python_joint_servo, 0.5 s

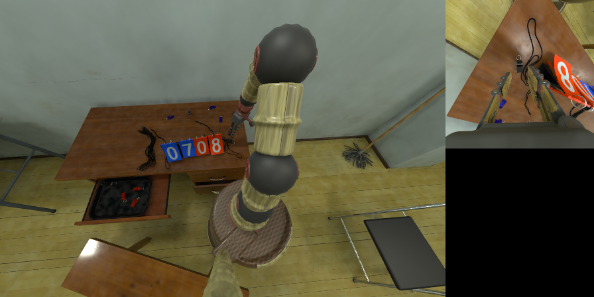R joints 40 9 24 112 19 36 -62, 418 -258 215, 12 14 -98, -12 98 13, 41. Torso joints 145. Base. Camera 28 146 965, 39 -32 -86, -63 -78 0
arm.servo_j([0.700, 0.156, 0.422, 1.962, 0.323, 0.624, -1.081])
arm.gripper.move(0.041)
torso.move(0.145)
base.move(0.000, 0.000, 0.000)

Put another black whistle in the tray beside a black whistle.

arm.servo_j([0.700, 0.144, 0.418, 1.961, 0.316, 0.639, -1.072])
torso.move(0.117)
